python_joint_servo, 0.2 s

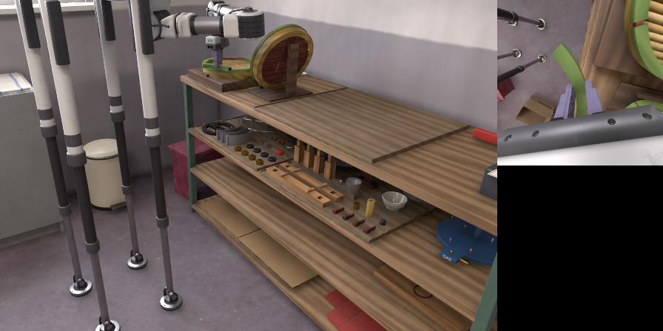R joints 61 93 -85 140 -84 92 -33, 544 46 956, 0 -1 -100, 92 38 -1, 19. Torso joints 667. Base. Camera -493 -1452 1365, 57 70 -44, 78 -62 2
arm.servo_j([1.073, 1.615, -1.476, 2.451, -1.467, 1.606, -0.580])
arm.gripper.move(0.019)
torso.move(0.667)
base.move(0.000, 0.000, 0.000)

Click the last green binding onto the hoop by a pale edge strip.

arm.servo_j([0.844, 1.626, -1.489, 2.338, -1.474, 1.587, -0.586])
arm.gripper.move(0.010)
